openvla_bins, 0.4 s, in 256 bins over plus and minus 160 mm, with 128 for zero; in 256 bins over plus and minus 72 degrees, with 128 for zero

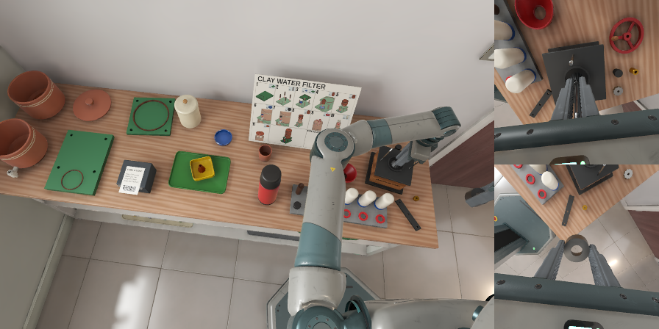R 667 92 885, 0 40 92, 81 -53 23, 49. L 547 -16 1099, 0 40 92, 32 -87 38, 13. Base. Camera 1827, 0 -40 -92

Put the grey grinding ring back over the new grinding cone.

128 128 128 128 128 128 77 128 127 127 128 128 128 49 128 128 128
